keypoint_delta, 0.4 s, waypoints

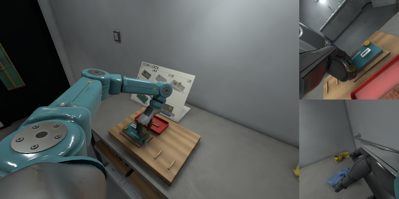R 443 342 -105, -16 53 83, 97 -6 22, 96, tips 15 -12 123, 21 106 124, 4 106 125. L -21 480 443, 0 100 0, 66 0 75, 29, tips 15 -25 124, 24 -68 125, 7 -69 125. Base. Head 55 34. Camera 568, 0 55 83, 100 0 0

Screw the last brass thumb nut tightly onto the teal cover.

R500500500 L498500500460500506540500492t500500500i500500500m500500500 E500500
